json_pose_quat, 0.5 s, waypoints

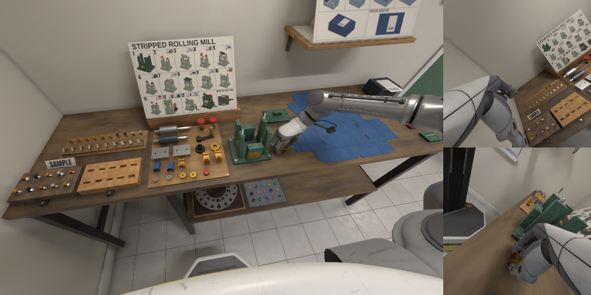R 544 -347 9, 0 0 -100, -8 100 0, 17, tips 16 36 133, 24 69 134, 6 69 135, -11 69 132. L 435 516 445, 0 0 -100, -100 0 0, 104, tips 9 10 133, 25 -112 135, 6 -113 135, -11 -113 131. Base. Head -9 51. Camera 129 -11 601, 61 -10 -78, -16 -99 0
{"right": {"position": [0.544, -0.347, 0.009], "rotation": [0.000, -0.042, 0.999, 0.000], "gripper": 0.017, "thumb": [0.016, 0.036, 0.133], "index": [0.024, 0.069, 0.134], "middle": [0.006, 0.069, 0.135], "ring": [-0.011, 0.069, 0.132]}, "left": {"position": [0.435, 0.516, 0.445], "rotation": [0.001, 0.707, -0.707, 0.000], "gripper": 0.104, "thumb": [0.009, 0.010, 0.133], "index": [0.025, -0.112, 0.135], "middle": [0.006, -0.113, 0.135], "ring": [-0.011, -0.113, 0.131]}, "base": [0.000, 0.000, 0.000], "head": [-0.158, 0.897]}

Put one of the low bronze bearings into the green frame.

{"right": {"position": [0.544, -0.346, 0.028], "gripper": 0.003, "thumb": [0.018, 0.059, 0.125], "index": [0.023, 0.055, 0.130], "middle": [0.006, 0.062, 0.132], "ring": [-0.011, 0.064, 0.130]}, "left": {"rotation": [0.002, 0.707, -0.707, 0.000]}}
